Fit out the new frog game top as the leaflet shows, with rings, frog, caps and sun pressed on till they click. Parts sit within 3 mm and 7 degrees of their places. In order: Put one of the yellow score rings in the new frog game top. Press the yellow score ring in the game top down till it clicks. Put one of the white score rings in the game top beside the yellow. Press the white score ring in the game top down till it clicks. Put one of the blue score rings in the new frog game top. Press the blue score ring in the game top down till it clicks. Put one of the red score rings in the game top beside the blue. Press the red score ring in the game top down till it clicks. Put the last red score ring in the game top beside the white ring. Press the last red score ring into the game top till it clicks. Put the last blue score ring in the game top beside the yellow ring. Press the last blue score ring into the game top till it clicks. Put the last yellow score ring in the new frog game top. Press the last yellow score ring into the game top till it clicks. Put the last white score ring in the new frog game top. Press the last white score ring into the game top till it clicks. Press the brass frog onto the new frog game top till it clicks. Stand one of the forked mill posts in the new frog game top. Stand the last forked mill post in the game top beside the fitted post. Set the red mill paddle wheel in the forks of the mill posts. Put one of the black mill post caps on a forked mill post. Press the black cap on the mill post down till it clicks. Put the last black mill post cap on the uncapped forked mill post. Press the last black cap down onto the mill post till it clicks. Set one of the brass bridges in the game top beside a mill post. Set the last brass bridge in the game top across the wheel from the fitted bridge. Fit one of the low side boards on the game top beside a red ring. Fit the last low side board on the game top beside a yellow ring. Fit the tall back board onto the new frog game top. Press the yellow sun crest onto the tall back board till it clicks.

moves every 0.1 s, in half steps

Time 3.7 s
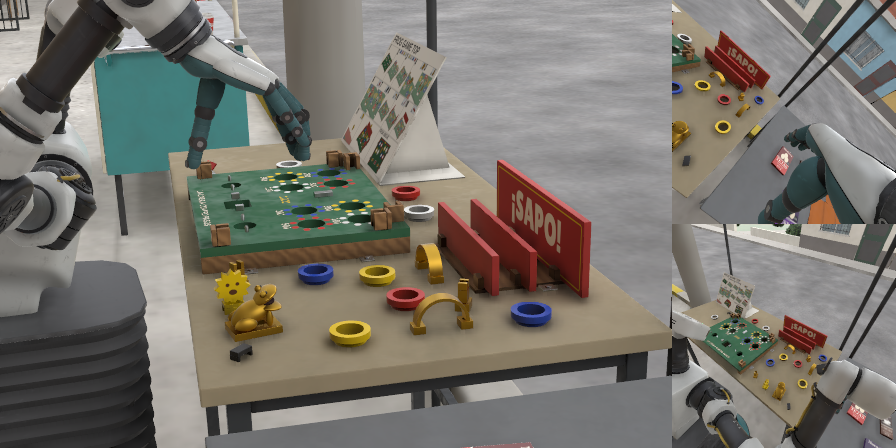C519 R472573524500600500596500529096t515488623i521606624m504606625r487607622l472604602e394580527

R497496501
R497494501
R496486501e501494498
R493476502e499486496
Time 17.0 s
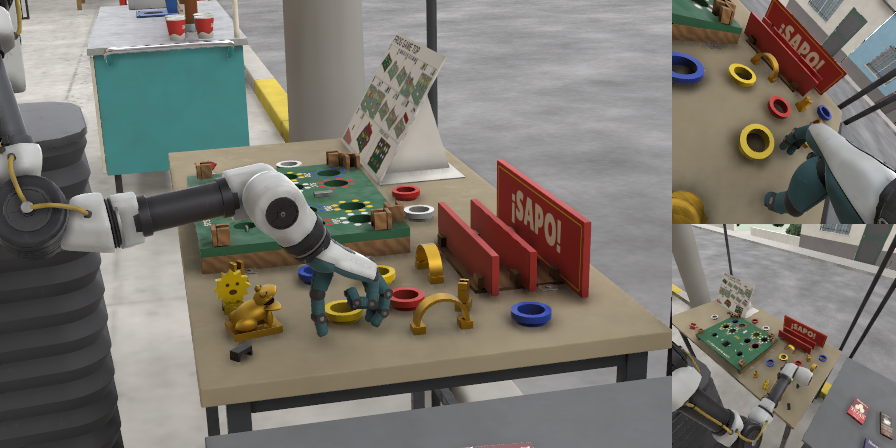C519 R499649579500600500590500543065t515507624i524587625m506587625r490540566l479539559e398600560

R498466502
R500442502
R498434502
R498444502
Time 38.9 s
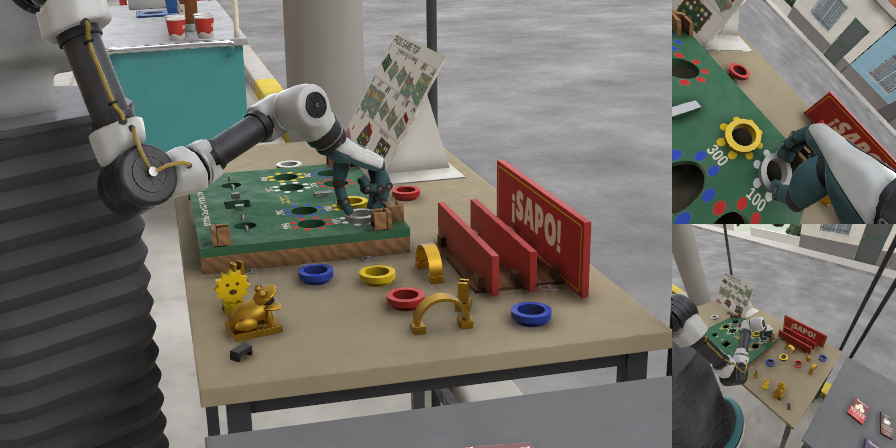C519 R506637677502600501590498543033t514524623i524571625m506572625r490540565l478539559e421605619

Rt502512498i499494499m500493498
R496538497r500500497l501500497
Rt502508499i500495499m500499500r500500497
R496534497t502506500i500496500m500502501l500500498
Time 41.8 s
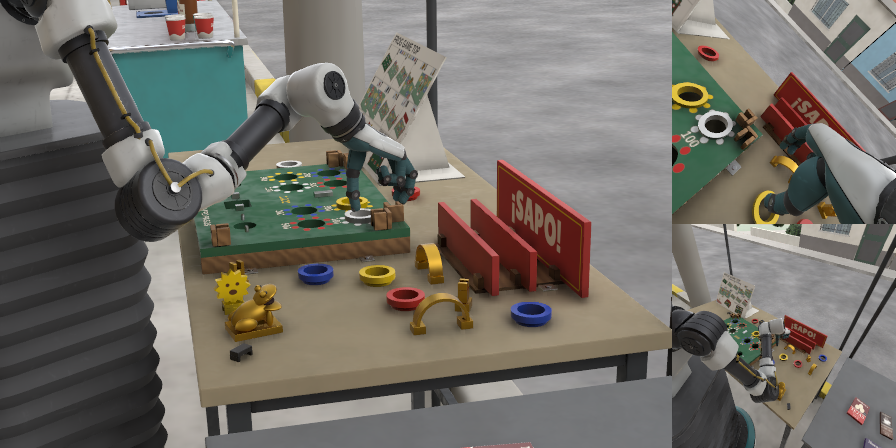C519 R513624643500600501590500544067t514506625i524588626m506588625r490540566l478539559e435602581

hold
hold
hold
hold
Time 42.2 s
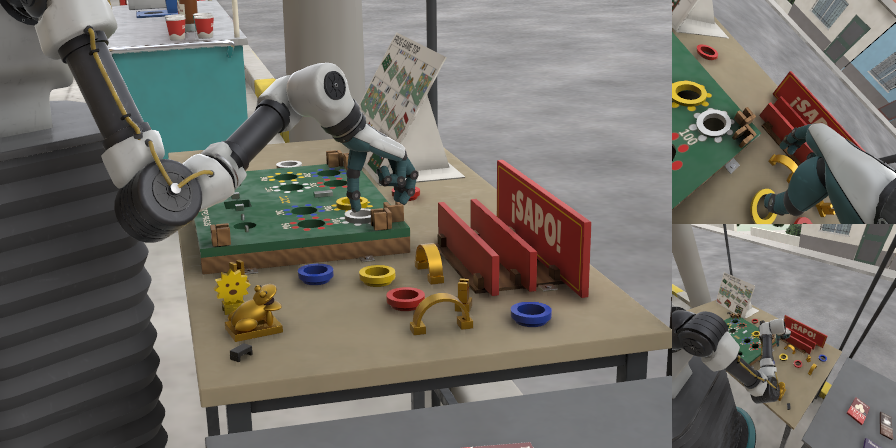C519 R513624643500600500590500544067t514506625i524588626m506588625r490540566l478539559e435602580

hold
hold
hold
hold
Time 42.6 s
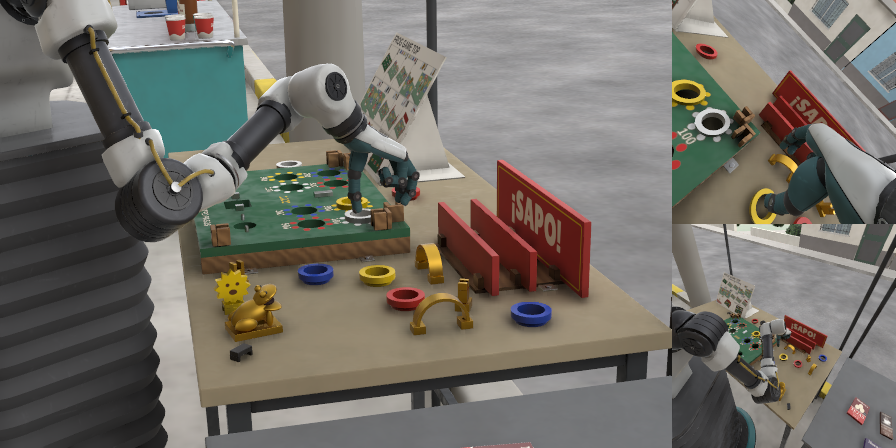C519 R513624642500600500590500544067t514506625i524588626m506588625r490540566l478539559e435601580

hold
hold
hold
R516500481500506500500
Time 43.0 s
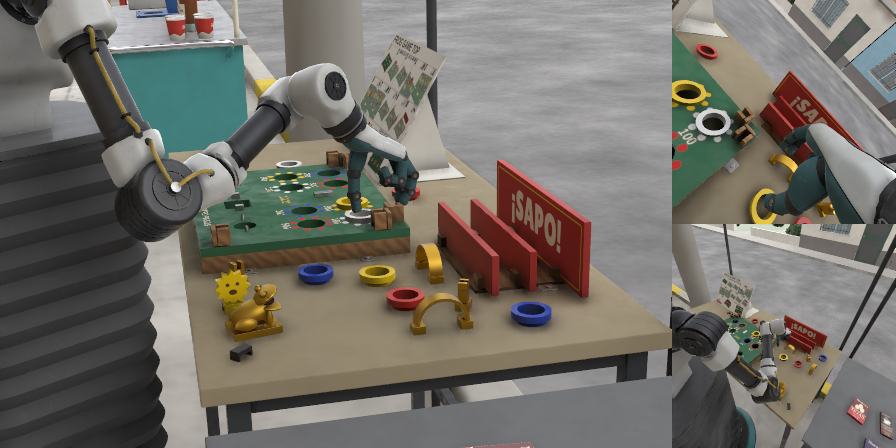C519 R513624642500600500590500544067t514506625i524588626m506588625r490540566l478539559e435601580

R538502459500512500500
R560504433500518500500
R573504420500522500500
R582504410500524500500
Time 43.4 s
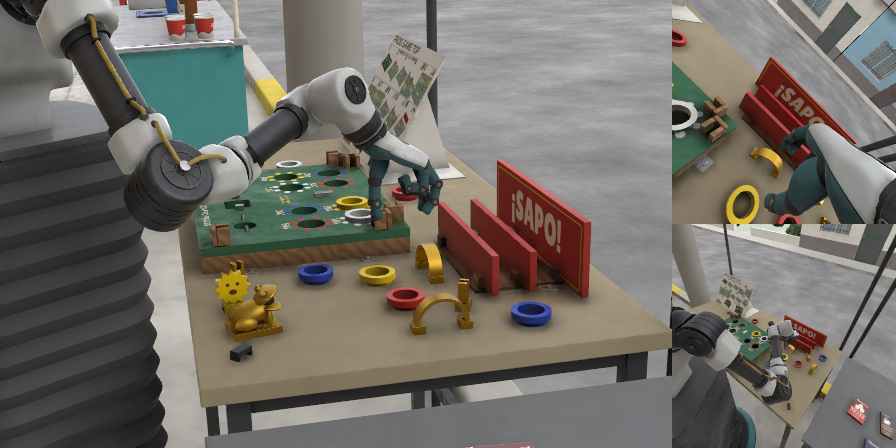C519 R523625631500600500594500534067t515506625i524588626m506588625r490540566l478539559e442592569

R581504412500524500500
R584504410498524498500
R581504412498524498500
R581504412498526498500
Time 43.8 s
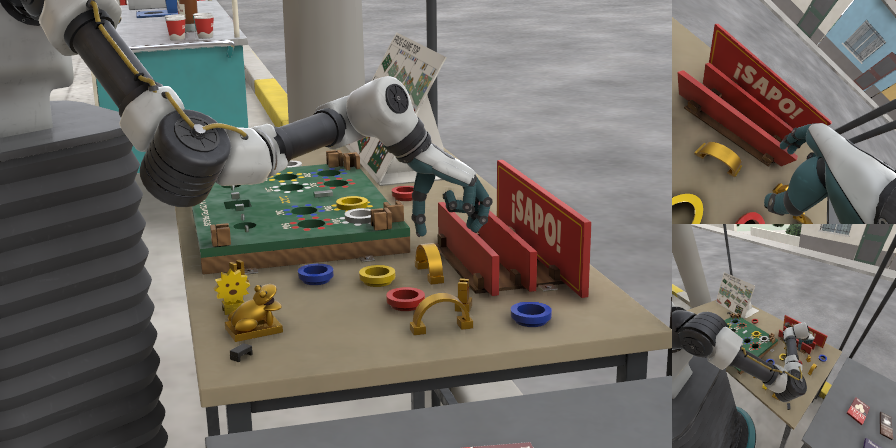C519 R540627613500600500598500519067t514506625i524588626m506588625r490540566l478539559e449581562

R582504410500526500500
R582508410500526500500
R581510412498524498500
R573520420498522498500
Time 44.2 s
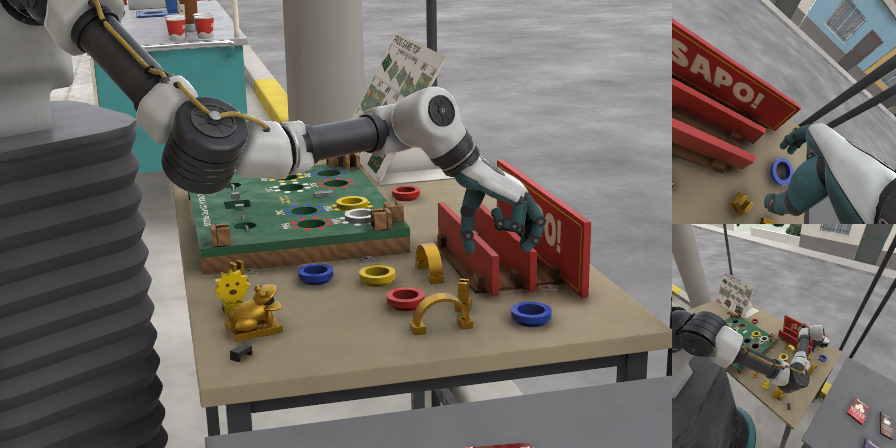C519 R556629595500600501600500501067t514506625i524588626m506588625r490540566l478539559e455579566

R562526432498518500500
R535532461498512500500
R514534483
R498526500
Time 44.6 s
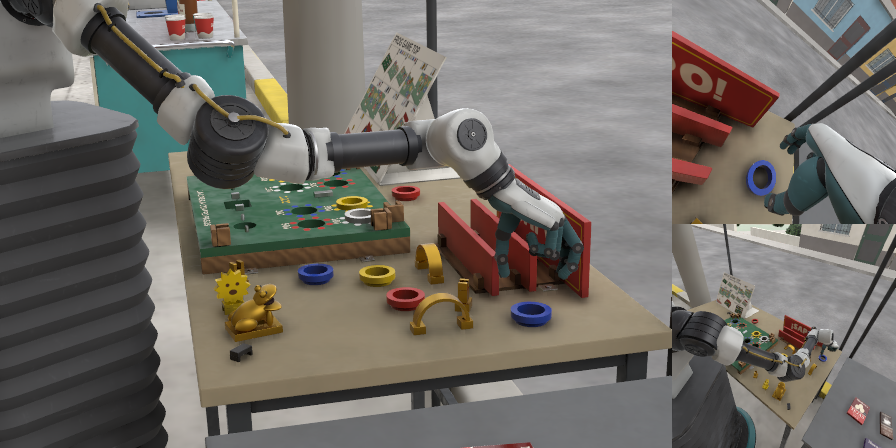C519 R565635585499600500600501492067t514506625i524588626m506588625r490540566l478539559e460581575

R498510502
hold
hold
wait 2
R496496501
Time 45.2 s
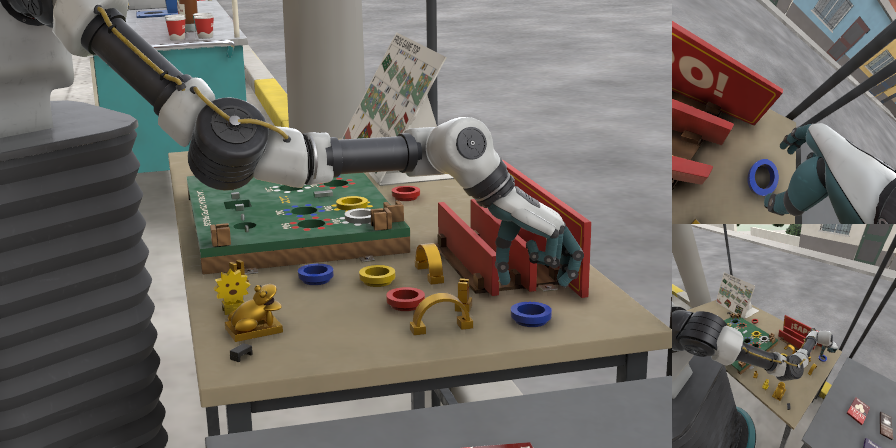C519 R565637585500600500600500492067t514506625i524588626m506588625r490540566l478539559e460582577

hold
hold
hold
R494522501
R493550503502500500500t501499500i500501500
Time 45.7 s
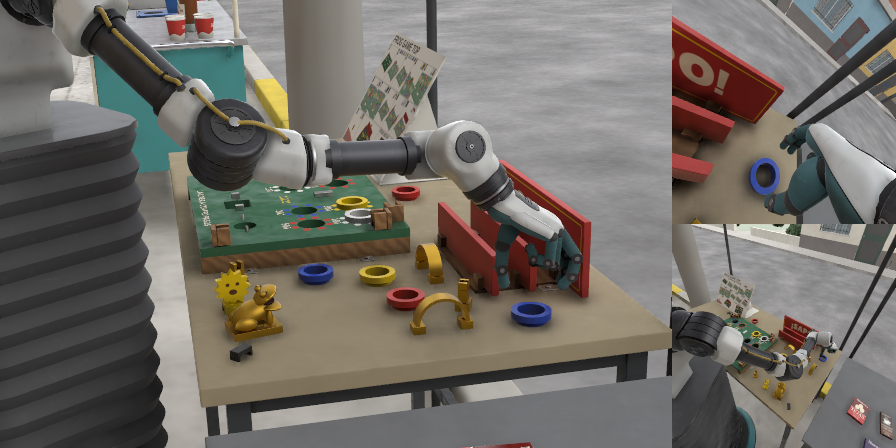C519 R565640585500600500600500492067t515506625i524588626m506588625r490540566l478539559e460582577

R493562503t501503500i500499500m500498500
R495550503i500497500m500495501
R496530501
R496512501t500503500i500496500m500495500
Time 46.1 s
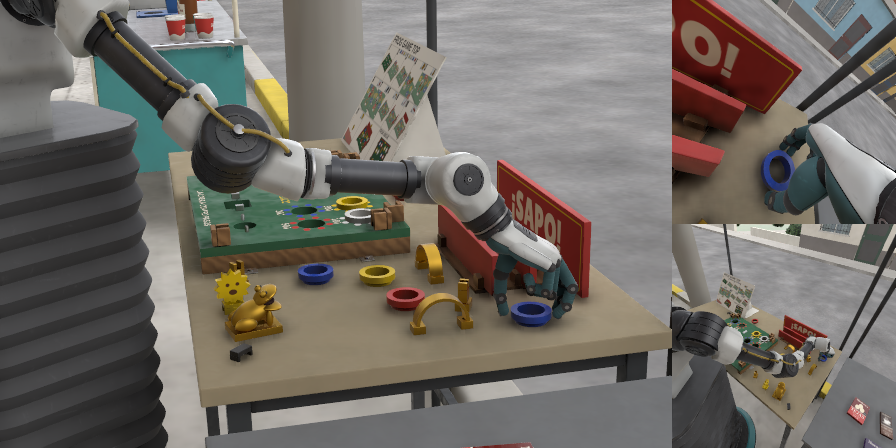C519 R564649585499600501600501492060t515509625i524585626m506583626r490540566l478539559e461585583

Rt500503500i500496500m500495500
Rt500503500i500496500m500494500
Rt500503500i500496500m500495500
Rt500499500i500495500m500500499
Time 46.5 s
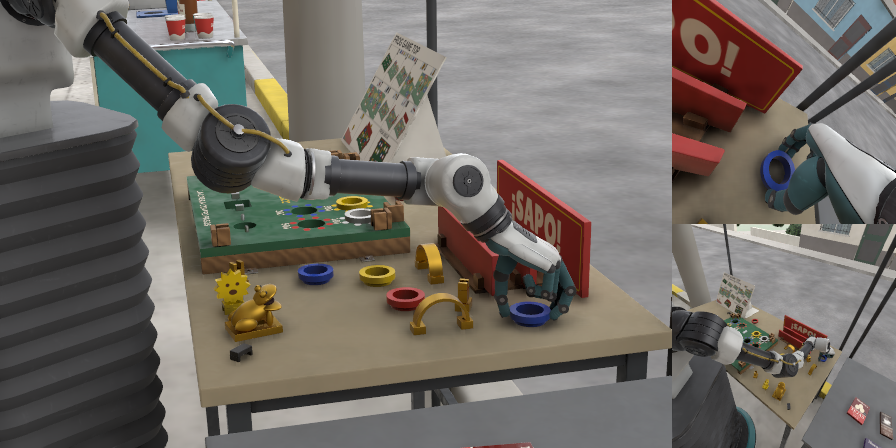C519 R564649585500600500600500492054t516511625i524580626m506579626r490540566l478539559e461585583

Ri500495500
Rt499500500i500499500m500499500
Rt500508500i500498500m500496500
Rt501514499i500496499m500493499r500500497l501500497
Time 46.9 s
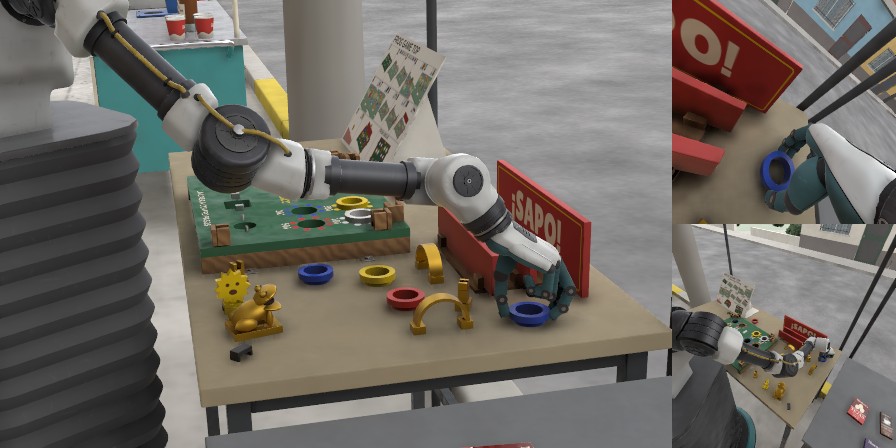C519 R564649585500600500600501492053t515511625i524579626m506578625r490540566l478539559e461585583

Rt501516498i499494499m500493498
Rm500493498r500500497
Rt501515498i499492499m500491498r500500497l501500498
Rl500500498
Rr500500497l500500498
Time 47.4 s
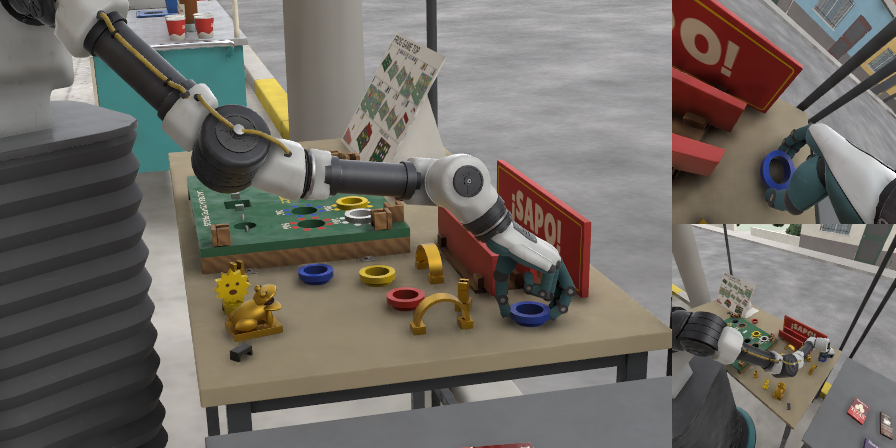C519 R564649585500600500600501492051t516512624i524578625m506577625r490540561l479540555e461585583

Rt500515498r500501497l500500498
R498490502
R496468501r500501498l500501498
R493440503500502498500
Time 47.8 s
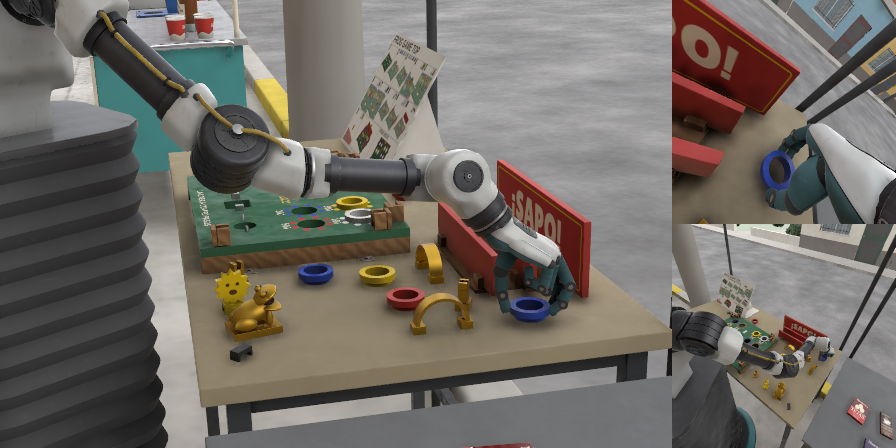C519 R564646585500600500600500492051t516512624i524578625m506577625r490541558l479540553e460585582

R486408509500506498500
R473392521500512500500r500501499l500501499
R450398540500522500500
R427422560500532502500
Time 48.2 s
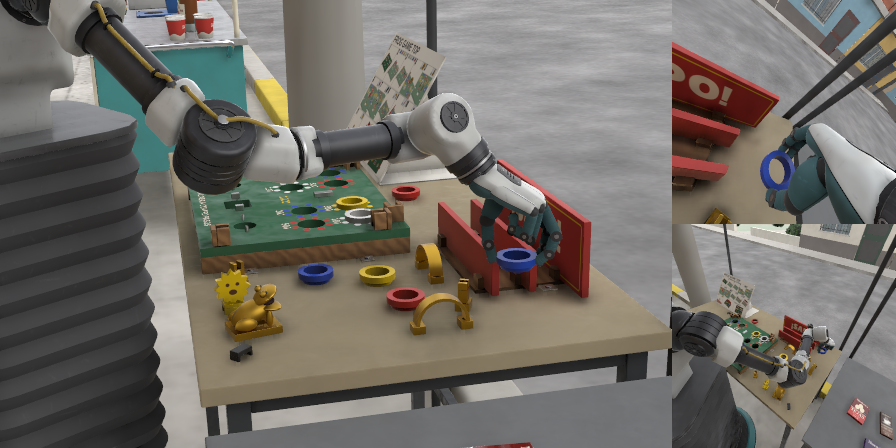C519 R558628590501600500598499482051t516512624i524578625m506577625r490542557l478541551e457581569

R412454573500538502500r499501499l500501499
R409476576500542500500
R407492578500544500500
R410498574500542502500
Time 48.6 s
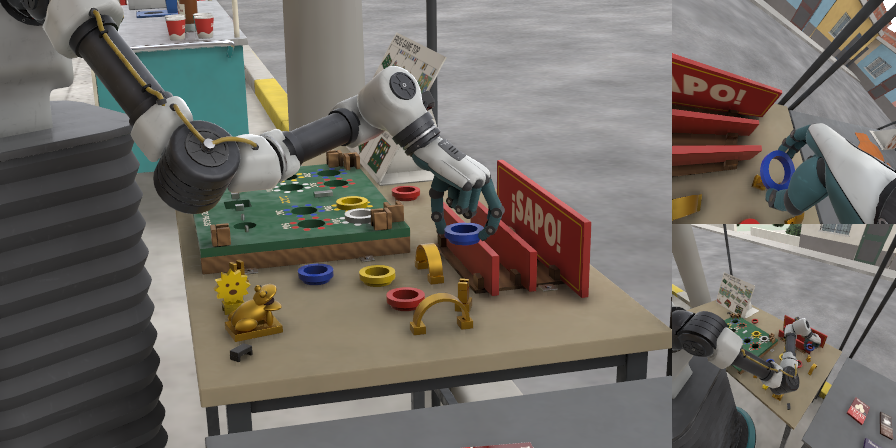C519 R541624604501600500590499456051t516512624i524578625m506577625r490542556l478542551e450588571

R427496562500534502500
R444496547500524502500
R470498526500514502500
hold
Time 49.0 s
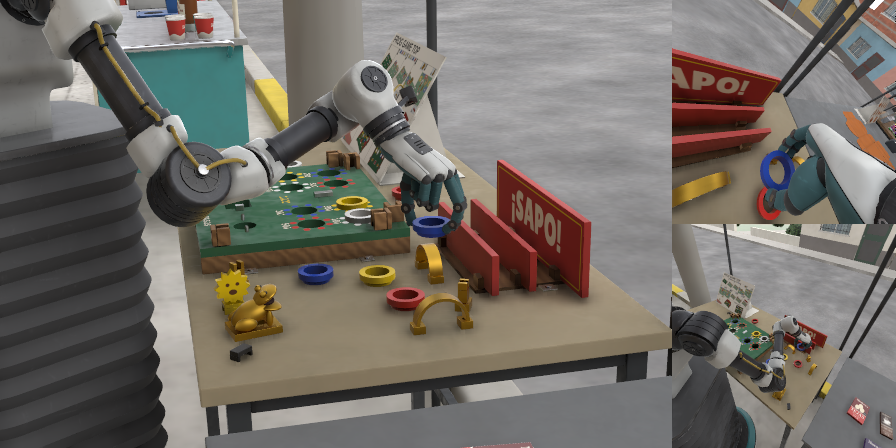C519 R532624612500600500582500443051t516512624i524578625m506577625r490542556l478542551e446597583

hold
hold
hold
hold
B501502503
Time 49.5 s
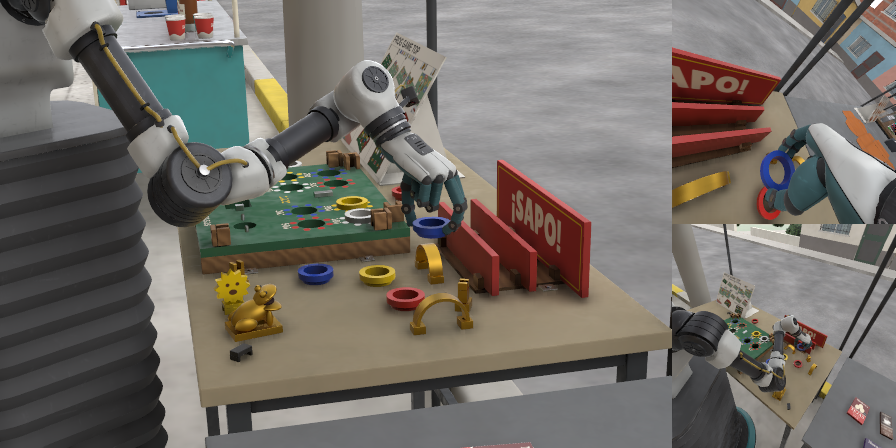C519 R532624612500600500582500443051t516512624i524578625m506577625r490542556l478542551e446597584

B504510514
B507521529
B510532543
B513541555
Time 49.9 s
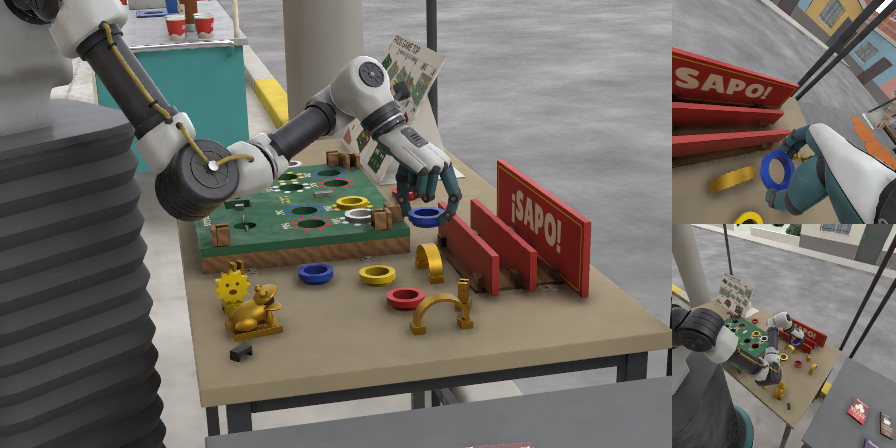C519 R530624630500600500586500449051t516512624i524578625m506577625r490542556l478542551e446598597

R497496510 B516548565
B517553572
B517556576
B516555575
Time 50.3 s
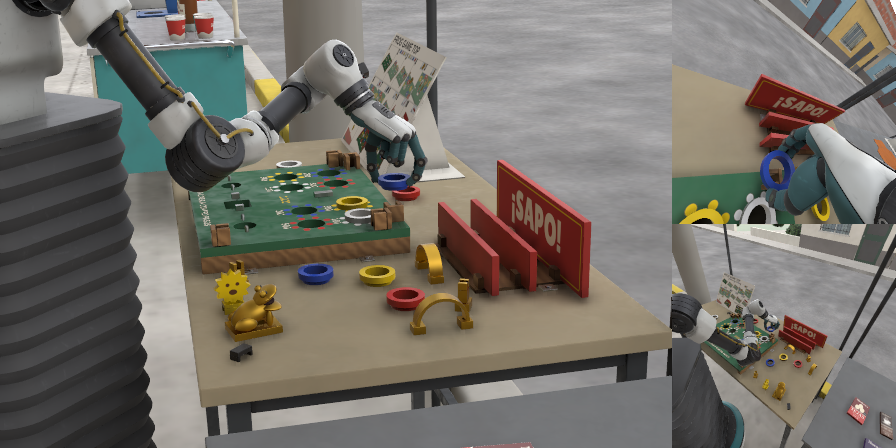C519 R519624685500600500595500468051t516512624i524578625m506577625r490542556l478542551e444598634

B515552571
R499496494501500498500 B514546563
R500496493 B512539554
B509529540
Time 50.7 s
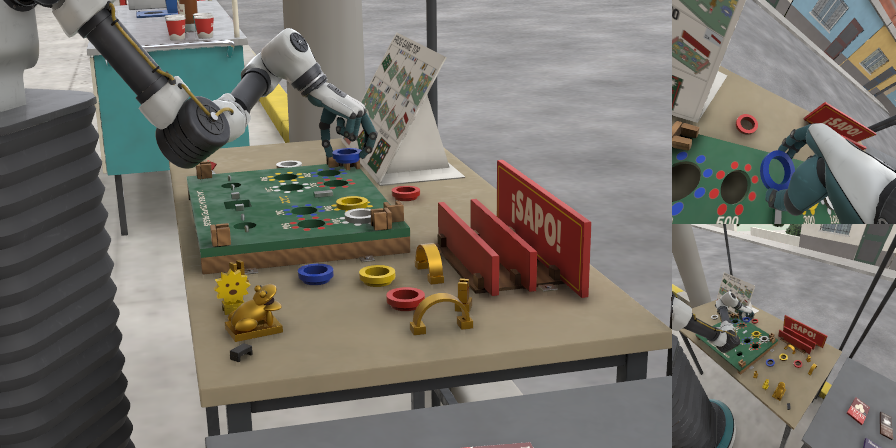C519 R499624730501600499599499486051t516512624i524578625m506577625r490542556l478542551e436597665

R501498496 B507519527
B503508511
hold
hold
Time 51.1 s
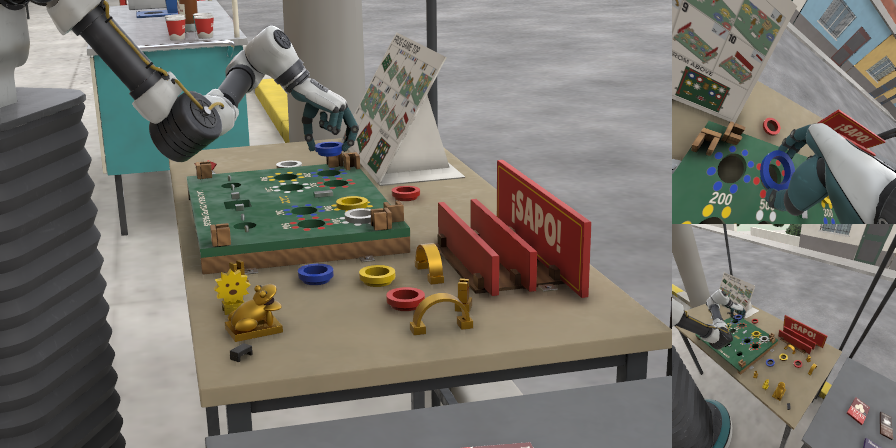C519 R493624741501600500600499491051t516512624i524578625m506577625r490542556l478542551e432597673

hold
hold
hold
hold
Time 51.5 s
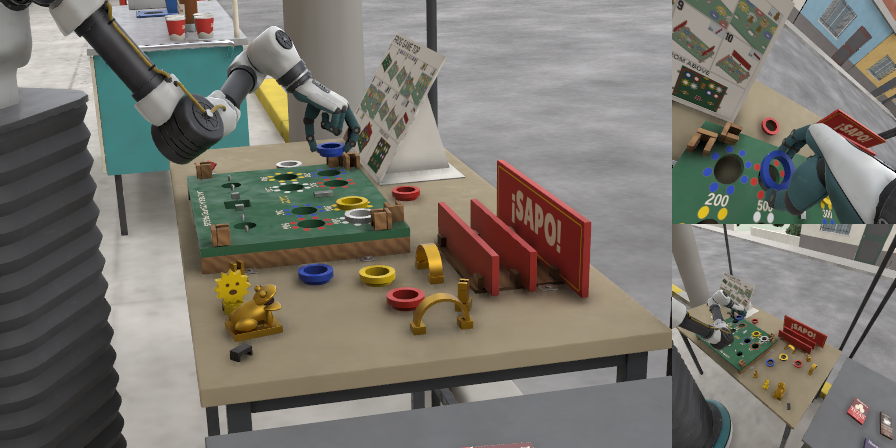C519 R493624740500600500600500491051t516512624i524578625m506577625r490542556l478542551e432598673

hold
hold
hold
hold
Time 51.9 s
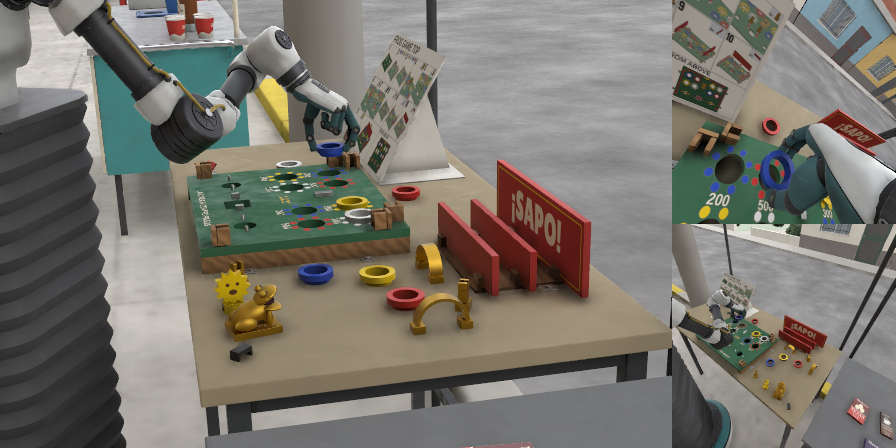C519 R493624740500600500600500491051t516512624i524578625m506577625r490542556l478542551e432597673

R496510526
R493522553500498500500
R490534574
R490538574500498500500
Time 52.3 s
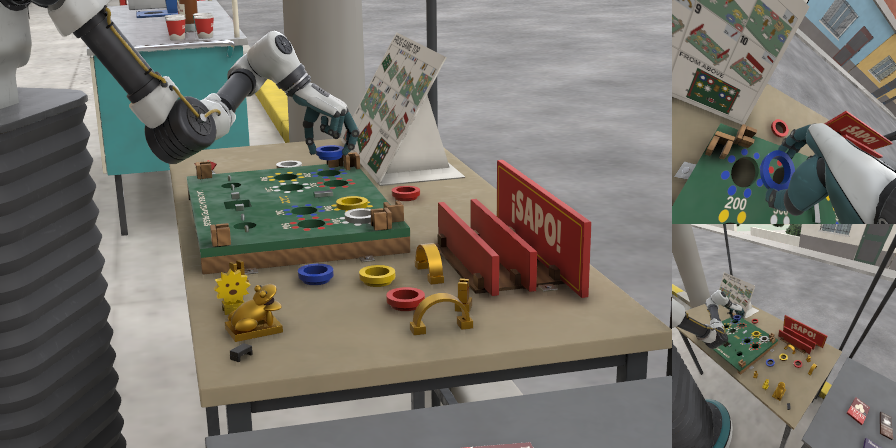C519 R493628748500600500600500491051t516512624i524578625m506577625r490542556l478542551e427600684

R493538553
R496530523
R497518503
R499506499
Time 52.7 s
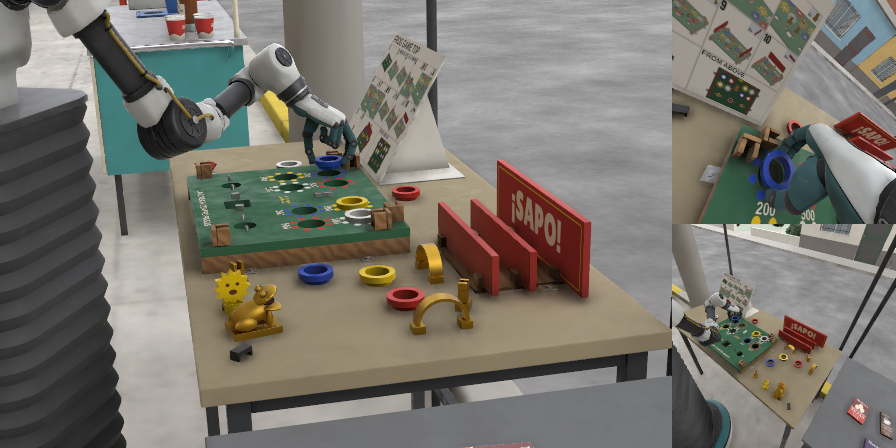C519 R492635756500600500600500492051t516512624i524578625m506577625r490542556l478542551e423601691

R499500499
hold
hold
R496500499500498500500
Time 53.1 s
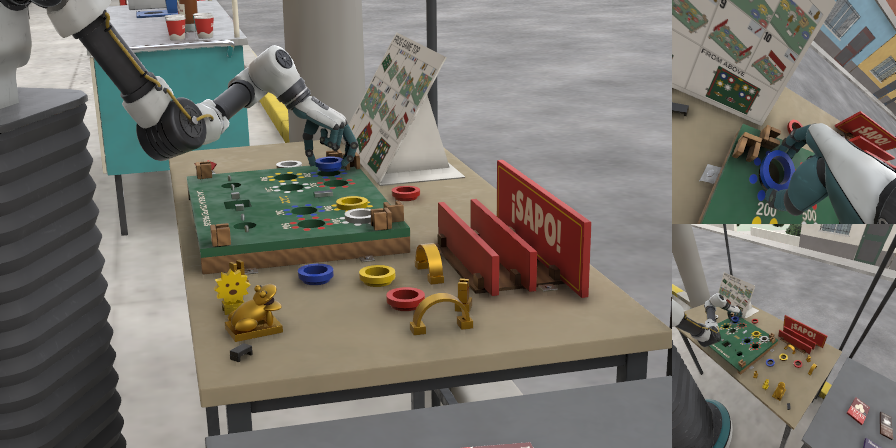C519 R492636756500600500600500492051t516512624i524578625m506577625r490542556l478542551e422602691

R494506497
R494512497
R497514497t500511499i499494499m500494499r500501500
R499510499t500504500i500498500m500498500r500501500
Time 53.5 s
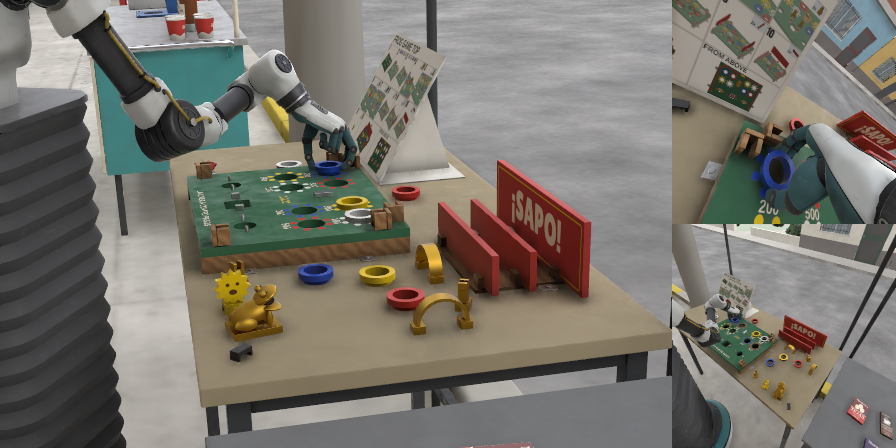C519 R492638755500600500600500493051t516512624i524578625m506577625r490542556l478542551e422602691

R497506500t500499500i500501500m500501500r500499500
Rt500497500i500503500m500503500r500499500
Rt500497500i500504500m500504500
hold
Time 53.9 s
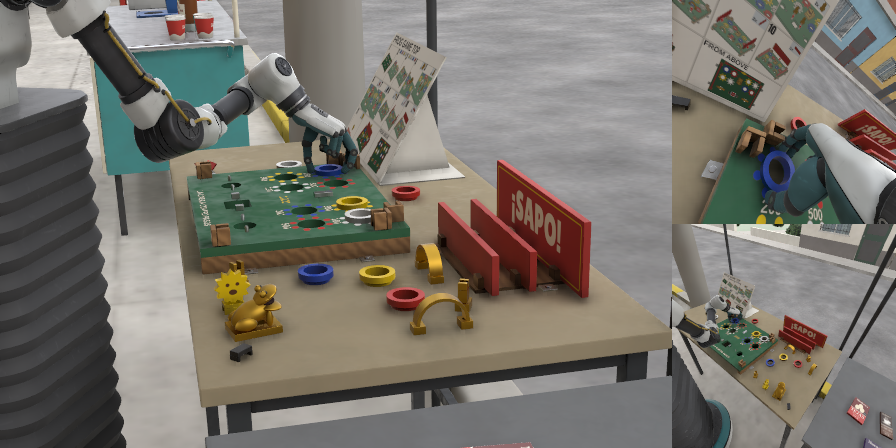C519 R491639755500600500600500493057t515509624i524581625m506580625r490542556l478542551e421602691

R499496499t500501500i500502500m500503500r500499502l500499501
Rr500499506l501497503
Rl500499504
Rl501499503
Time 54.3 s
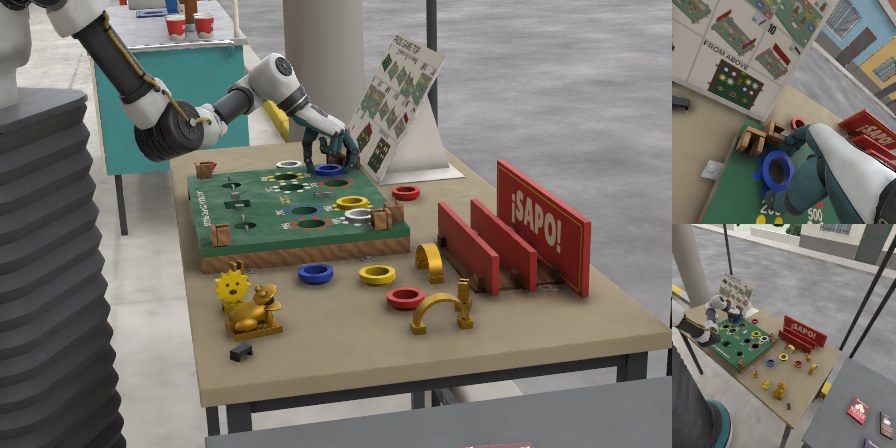C519 R492639755500600500600500493059t515509624i524583625m506583625r490541561l478540554e421602690

Rr500500502
R499498499r500500502l500500502
Rr500500502l500500502
hold
Rl501500501
Rl501500501
R497490500
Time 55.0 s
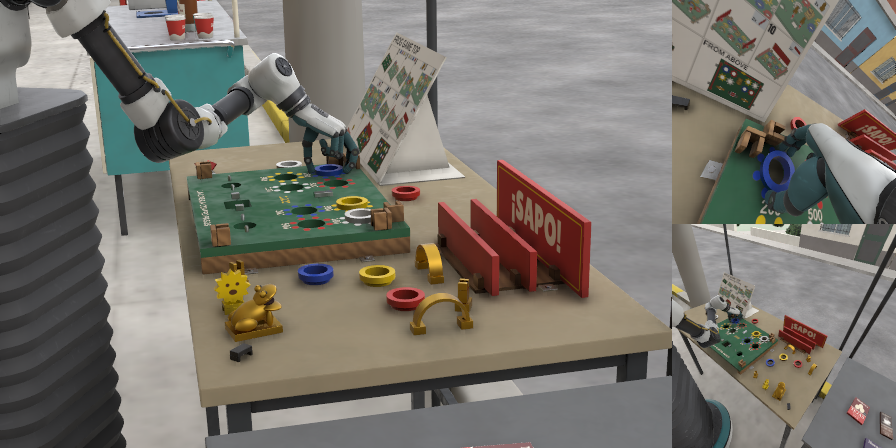C519 R492639755500600500600500493058t515509624i524583625m506583625r490541564l479540557e421602690

R497478500m500501500
R496472502t500512500i500488500m500489500r500499502l500499502
R497478500m500488500
R497488500t500501500i500499500m500499500
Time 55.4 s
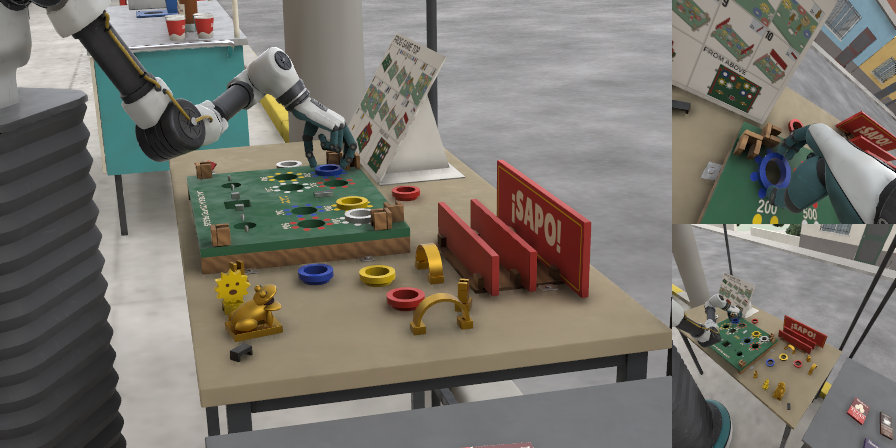C519 R491636755500600500600500493041t515518625i524574626m506575625r490540566l479539559e422602691

Rt500505499i500498499m500498499r500500499
Rt500503500i500498500m500497500r500501500
Rm500495500
R496504499t500502500i500499500m500499500
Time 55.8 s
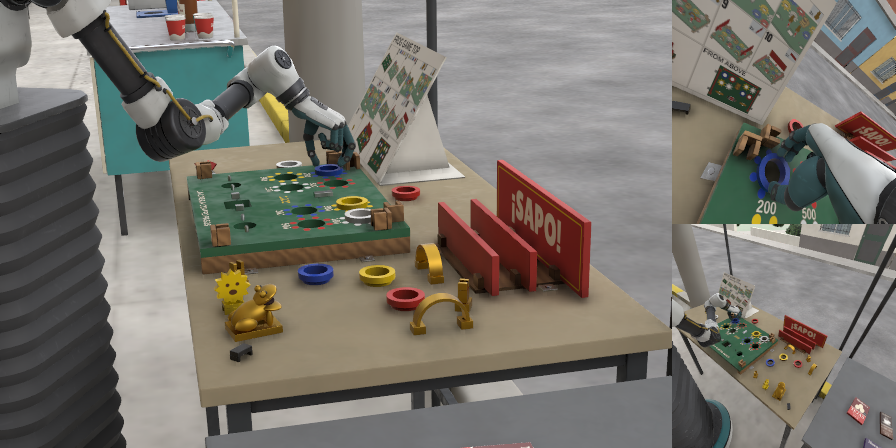C519 R491636755500600500600500493036t516521624i524572625m506572625r490541566l478539559e422602691

R496516499t500508498i500495499m500497499r500500498l500501499
R494526497t499501500i500499500m500499500r500499500l501500500
R493530496m500501500
R494536495t500506500i500498500m500499500r500500501
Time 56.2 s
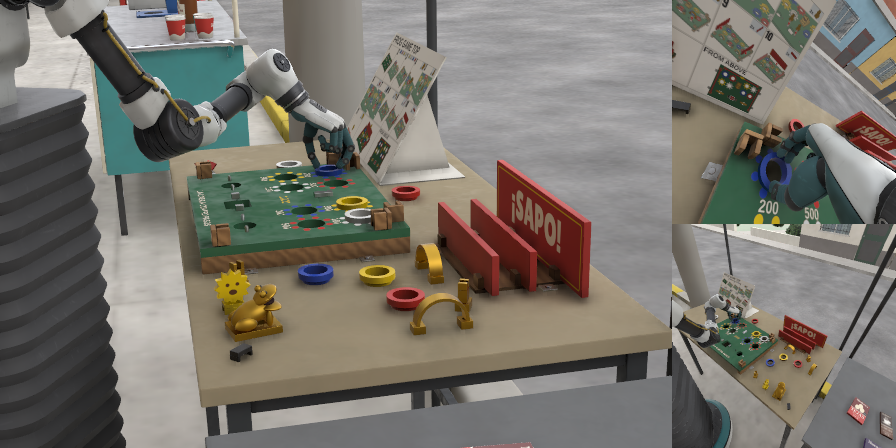C519 R491637755501600501600499493033t515522624i524571625m506571625r490540566l479539559e422602690

Rt501511498i499495499m500496499r500500497l500500497
Rt501511498m500495499
Rt501510498r500500497l501500497
R496534496t501509499m500499500r500500497l501501497
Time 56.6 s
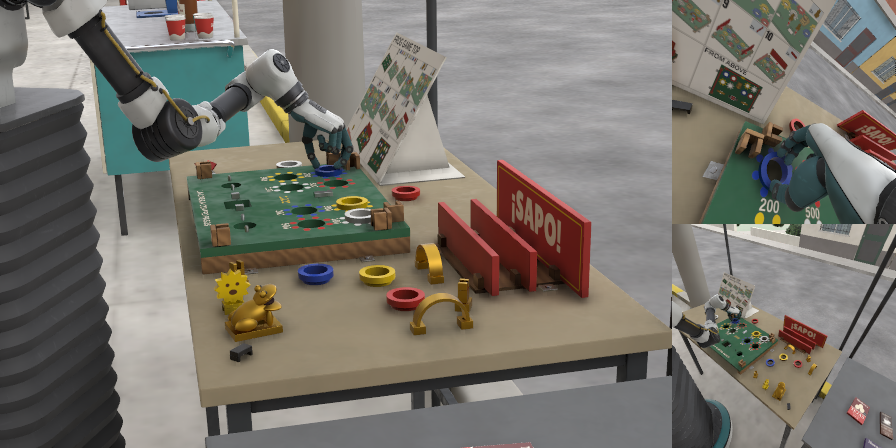C519 R491637755501600502600499493031t515523624i523571625m506566624r490540562l479539556e422602690

R496530496t501508499i500496499m500501500l500500498
R497510497t501502500i500501500m500506501r500500499l501500500
R500488497t500491501i500509501m500514502r500500502l500500503
R508470497t500483501i500514501m500518501l500500504
